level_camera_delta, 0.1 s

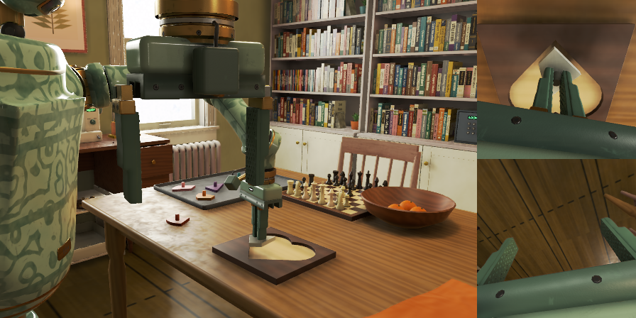R -36 92 362, 0 100 -1, 86 1 51, 110. L 50 353 894, 0 100 -1, -47 0 88, 10. Base. Camera 420, 0 20 98, 100 -1 0

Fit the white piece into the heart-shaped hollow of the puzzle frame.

R500500500 L501514501500500500490 B500500500
